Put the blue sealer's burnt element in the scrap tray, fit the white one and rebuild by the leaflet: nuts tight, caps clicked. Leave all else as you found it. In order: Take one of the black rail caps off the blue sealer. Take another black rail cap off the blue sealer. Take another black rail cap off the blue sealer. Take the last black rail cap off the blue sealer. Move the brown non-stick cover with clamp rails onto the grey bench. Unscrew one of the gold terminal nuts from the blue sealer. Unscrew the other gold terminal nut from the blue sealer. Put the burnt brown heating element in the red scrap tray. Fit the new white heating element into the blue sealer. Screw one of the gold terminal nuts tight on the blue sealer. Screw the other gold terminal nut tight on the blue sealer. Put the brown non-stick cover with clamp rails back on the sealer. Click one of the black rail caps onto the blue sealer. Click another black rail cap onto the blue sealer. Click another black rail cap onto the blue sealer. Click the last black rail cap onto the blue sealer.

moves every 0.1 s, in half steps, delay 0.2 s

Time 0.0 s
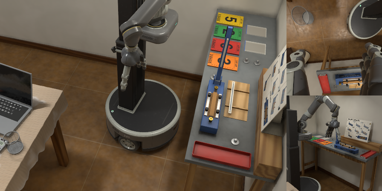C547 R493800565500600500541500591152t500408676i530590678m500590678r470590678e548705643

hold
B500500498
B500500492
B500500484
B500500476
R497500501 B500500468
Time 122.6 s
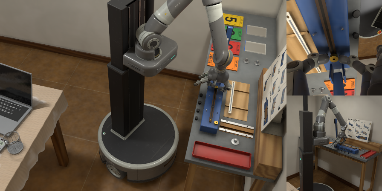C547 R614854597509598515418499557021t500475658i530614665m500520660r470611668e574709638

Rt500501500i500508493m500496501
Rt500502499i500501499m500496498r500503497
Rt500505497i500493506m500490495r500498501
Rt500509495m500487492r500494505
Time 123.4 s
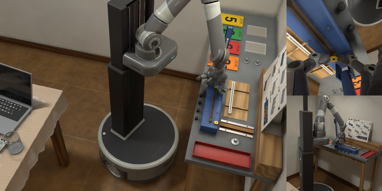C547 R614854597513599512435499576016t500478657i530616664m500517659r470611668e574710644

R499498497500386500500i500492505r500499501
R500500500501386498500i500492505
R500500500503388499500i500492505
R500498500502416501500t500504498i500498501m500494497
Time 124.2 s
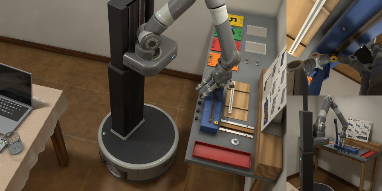C547 R613854597493598516408500461017t500478658i530604672m500518660r470608670e576709631

R499500502498614499500
R499500502500614500500
R500500500500612500500i500506496m500502500r500505496
R500500500500586500500t500506500i500518487m500496500r500516487
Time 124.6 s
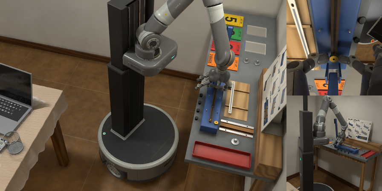C547 R614854597506598516407500538021t500476658i530607670m500520660r470609670e575709635

R499500502500538500500m500500501
R500500500t500501500m500499500
Rt500502498i500501499m500496497r500501499
R499500502498470499500t500505497i500496503m500490495r500494505
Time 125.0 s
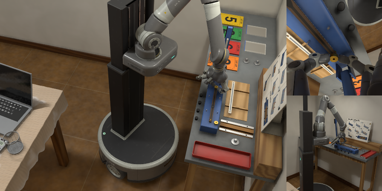C547 R614854597513598512437499578018t500478658i530623658m500520660r470623659e573709642

R498500499498426499500t500508496i500492507m500487493r500493506
R499500497500398500500i500492507m500489495r500492506
R498498499502388501500t500509496i500494505m500489495r500492506
R498498499500386500500i500494504r500492506
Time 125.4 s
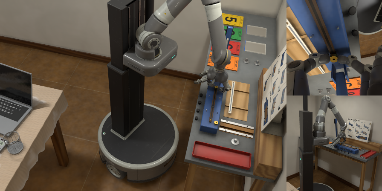C547 R614854597509598515413500550015t500478657i530616665m500517659r470618662e574709639

R501500498500386500500i500496503r500492505
R501498498500414500500t500504498i500501500m500494497r500498501
R500498500502462501500t500499500i500503498m500499500r500505497
R498500499500520500500t500498500m500501500
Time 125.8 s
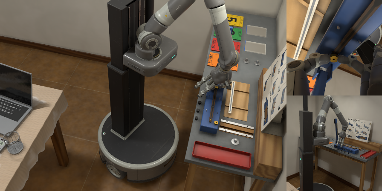C547 R613854597494598516405500467015t500479657i530610669m500517659r470608669e575709631

R500500500500574500500t500498500m500502500
R499500502500604500500r500501499e494500527
R499500502500614500500r500499500
R499500502498614499500t500499500
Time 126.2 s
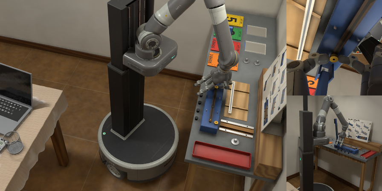C547 R613854597498598518400499495019t500476658i530612667m500519660r470615665e575709632

R499500502498612499500r500500499
R500500500500586500500t500506500i500512489m500496500r500515488
R500500500500540500500t500506500
Rt500501500m500500501
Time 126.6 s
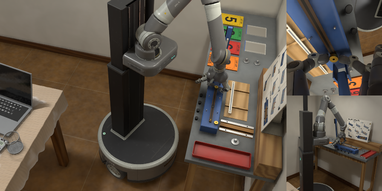C547 R614854597512598513430500572021t500476658i530613667m500520660r470609670e573709640

Rt500502498i500506495m500495497r500504496
Rt500505497i500501499m500490495r500497503
Rt500508496i500496503m500487493r500492506
R500500500500498500500t500508496i500492506r500492506
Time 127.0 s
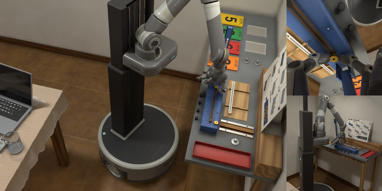C547 R614854597513598511437500578018t500477658i530620661m500519660r470623659e573709643

R500498500500472500500t500509496i500492506m500487494r500492506
R498498499500428500500i500492505r500492505
R498500499500398500500i500492505r500492505
R501498498500388500500i500492505m500489495r500492505
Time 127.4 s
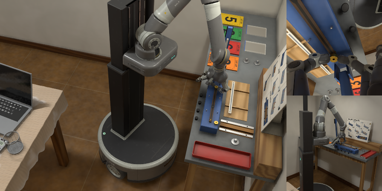C547 R614854597511599513425500566015t500478658i530612667m500517659r470614666e573709642

R500498500502386501500i500492505r500492505
R500500500503386499500i500493504r500492505
R501500498501414498500t500504498i500499501m500494497r500498501
R500498500500462500500t500499500i500505497m500499500r500505497
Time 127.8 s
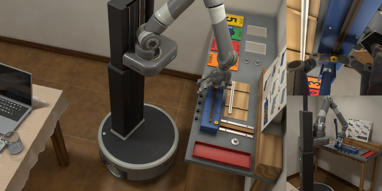C547 R613854597497598517401499486015t500479658i530603673m500517659r470604672e575709633

R500500500500520500500t500498500i500505497m500501500
R500500500500574500500t500497500m500502500
R499500502500604500500
R499500502500614500500e494500539
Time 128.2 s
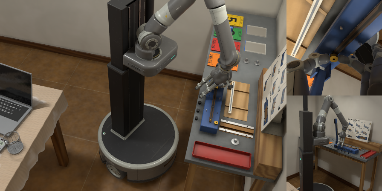C547 R613854597495598517403500474018t500477658i530605671m500519660r470606670e575709631

R499500502500614500500m500500499
R499500502499612502500t500501500i500506496m500501500r500506496
R500500500497586501500t500507500i500519486m500496501r500517487
R500500500498538499500t500506500r500516488
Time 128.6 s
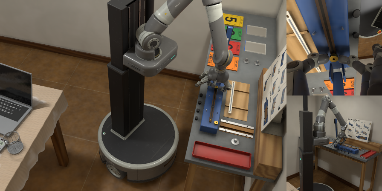C547 R614854597509598515418499557021t500475658i530606671m500520659r470607670e574709638

Rt500501500m500495500
Rt500502498i500502498m500496497r500502498
R500500500500472500500t500505496i500496503m500491494r500494505
R500500500500426500500t500509495i500492507m500487492r500492506
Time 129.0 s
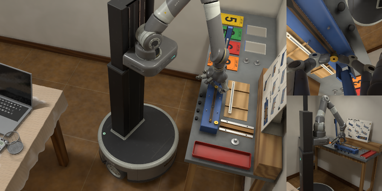C547 R614854597513598511437500578018t500477659i530624658m500518661r470624658e573709643

R499500497500396500500i500492506m500488494r500492506
R499498497500388500500t500509496i500492506r500492506
R498498499500388500500i500492506r500492505
R499498497502388501500i500497502m500488494r500492505
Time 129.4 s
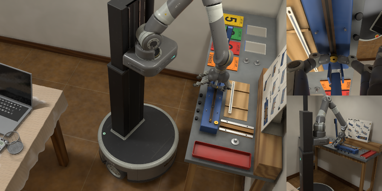C547 R614854597505599516405500530015t500478657i530615665m500517659r470615664e574709637

R501498498502414501500t500504498i500502499m500494497r500499501
R501500498500462500500t500500499i500504497m500499500r500505497
R500500500501518498500t500498500m500501500
R500500500500574500500t500497500m500502500
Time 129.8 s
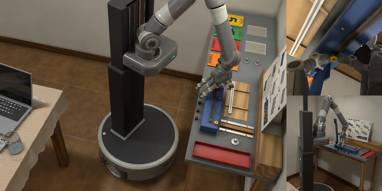C547 R613854597492598516408499460016t500478658i530608670m500518659r470610668e576709631

R500500500500606500500
R498500503500614500500
R499500502500614500500
R500500500498612499500t500501500
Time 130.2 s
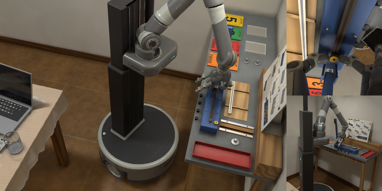C547 R614854597502598518401499517021t500476658i530611668m500520660r470614665e575709633

R499500502498586499500t500507500i500513489m500495500r500511491
R499500502500538500500t500506500
Rt500502499i500510492m500499499r500508494
Rt500504497i500499501m500494496r500498502
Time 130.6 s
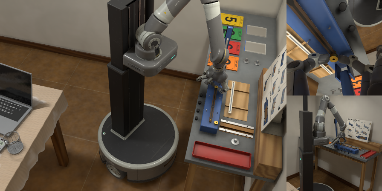C547 R614854597514598511437500578018t500477658i530618663m500519660r470619661e573709642

Rt500507496i500493506m500489494r500493506
Rt500508496m500488494r500492506
Rt500509496i500492506m500488494r500492506
R498498499500474500500i500492506m500488494r500492506
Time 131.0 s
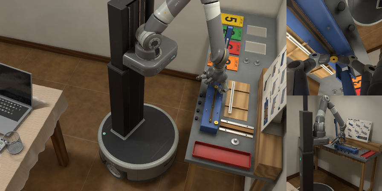C547 R614854597513598512437499577016t500478657i530619662m500518659r470619662e573709642

R498498499500428500500i500492506r500492505
R498498499500396500500i500492505r500492505
R500498500500388500500i500492505m500489495r500492505
R500498500500388500500r500492505
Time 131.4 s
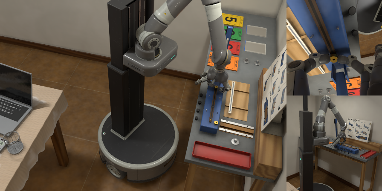C547 R614854597508598515413499550015t500479657i530610669m500517659r470609668e574709639

R500496500501388498500i500494503r500492504
R500498500503414499500t500504498i500499501m500494497r500498501
R500500500500460500500t500500499i500503498m500499500r500505497
R500502500500518500500t500498500m500501500
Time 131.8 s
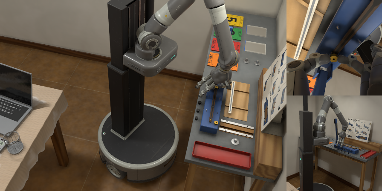C547 R613854597494598517405500468015t500479658i530602673m500517659r470600674e575709631

R500500500500574500500t500497500m500502500
R500500500500606500500e496500531
R499500502500614500500
R499500502499614502500m500500499
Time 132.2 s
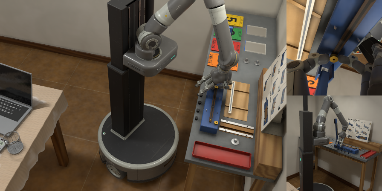C547 R614854597499598518400499495020t500476658i530606671m500520660r470605671e575709631

R500500500499612502500t500501500i500506496m500501500r500506496
R500500500498586499500t500506500i500519486m500496500r500519486
R499500502498538499500m500496501
Rt500500501m500499500
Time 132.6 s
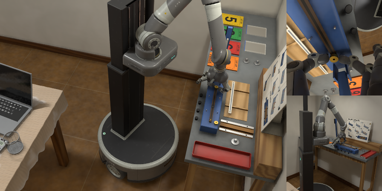C547 R614854597512598513430499572021t500476658i530609669m500520659r470609669e574709641

R498502499500496500500t500503498i500502498m500497498r500502498
R498500499500476500500t500506497i500496503m500491495r500496504
R500500500500444500500t500508495i500493506m500488493r500493506
R500498500500422500500i500492506r500492506
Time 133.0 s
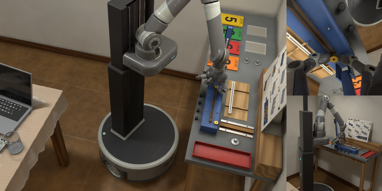C547 R614854597513598512435500576018t500478658i530623658m500519660r470623658e573709643

R498498499500416500500t500509496i500492506m500488495r500492506
R498496499500414500500i500492506r500492505
R499496497501414498500i500492505r500492505
R501498498503434499500i500492505r500492505
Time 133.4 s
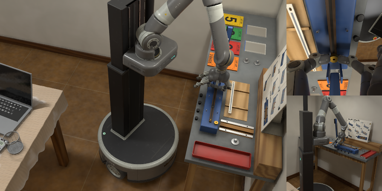C547 R613854597504599516404500527015t500479657i530614666m500517659r470614665e574709637

R500500500502470501500i500492505m500488494r500492505
Ri500492505r500492505
Ri500492504r500492504
Ri500495502r500492504
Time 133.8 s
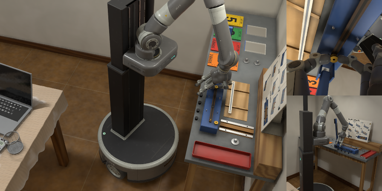C547 R613854597497598518401500488015t500479657i530604672m500517659r470604671e575709632

R498494499t500507497i500497501m500489495
R498484499t500506497i500496501m500490495
R494478484500498500500m500491495
R486478462500490500500i500498501m500491496
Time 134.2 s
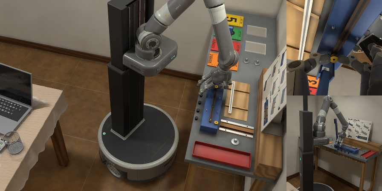C547 R613853597498598518401500489015t500479658i530597675m500517659r470596676e575709632

R477482440500478500500t500505497m500492496
R470488421500460500500
R465494411500448500500
R465498411500440500500t500505498
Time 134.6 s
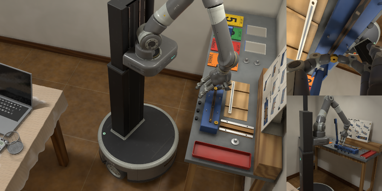C547 R609849587496598517403500476015t500479657i530595676m500518660r470595676e572706628

R467498414500436500500
R468498417500436500500
R466500416500436500500
R466502413499436502500
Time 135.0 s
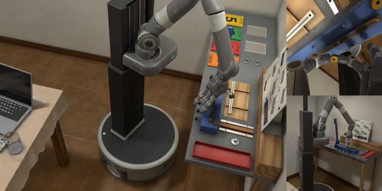C547 R602848568489598514424500435015t500479658i530594676m500518660r470595676e574707616

R466506413499442502500
R465512415498450499500
R470520425498462499500
R478528450500480500500
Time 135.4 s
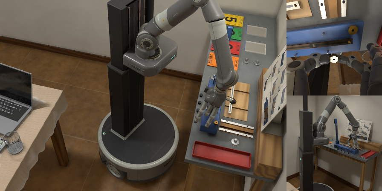C547 R594849548483598507461500408015t500479658i530594676m500518660r470595676e574709605

R489524473
R497512491
R498502499498500499500
hold
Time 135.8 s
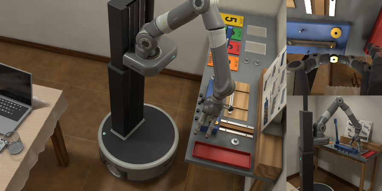C547 R590854539482598505475501403015t500479658i530594676m500518660r470595676e575713596

hold
R500506500
R500512500497500501500m500493497
R502514501
